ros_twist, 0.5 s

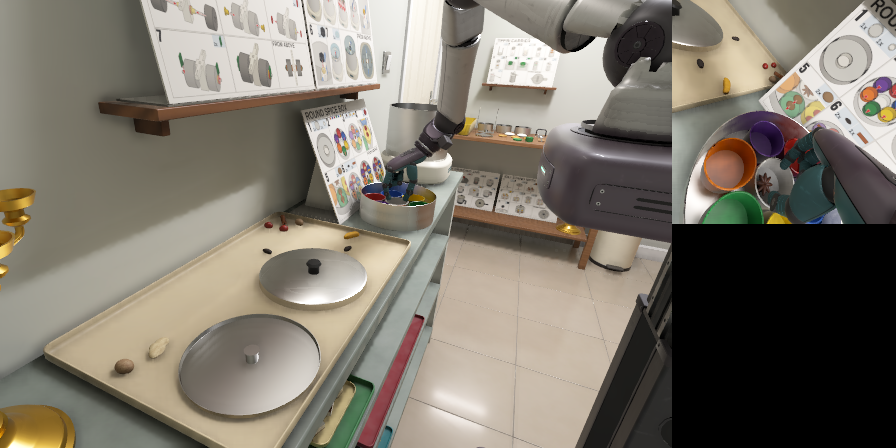R 456 -353 60, 0 0 -100, 92 39 0, 17, tips 15 25 125, 15 71 125, 7 44 64, -10 41 58, -21 41 52. Base. Camera 199 620 400, 38 -84 -40, -90 -43 4

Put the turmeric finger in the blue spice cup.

twist: {linear: {x: 0.006, y: 0.024, z: 0.034}, angular: {x: 0.00, y: -0.01, z: -0.16}}
gripper: {position: 0.020}
thumb: {thumb_x: 0.000, thumb_y: -0.002, thumb_z: 0.000}
index: {index_x: -0.001, index_y: 0.000, index_z: 0.000}
middle: {middle_x: 0.000, middle_y: 0.000, middle_z: 0.012}
ring: {ring_x: 0.000, ring_y: 0.000, ring_z: 0.009}
little: {little_x: -0.001, little_y: -0.001, little_z: 0.009}
cmd_vel: {linear: {x: 0.000, y: 0.000}, angular: {z: 0.000}}
